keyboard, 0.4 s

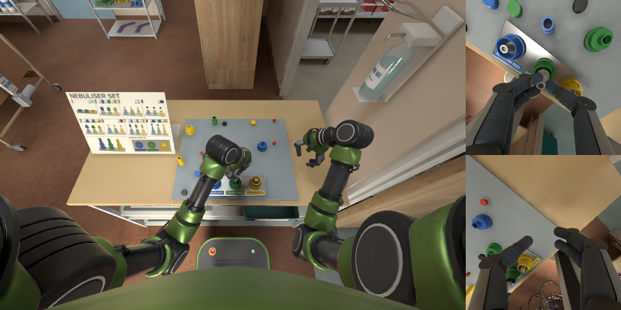R 287 644 356, 0 100 0, 70 0 -71, 34, tips 0 -26 145, 12 25 147, -12 25 146. L 13 691 307, -7 100 -4, 86 8 50, 3, tips 0 10 145, 12 -9 146, -12 -11 146. Base. Head 0 60. Camera 1632, 0 87 50, 100 0 0

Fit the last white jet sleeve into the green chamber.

L> x3
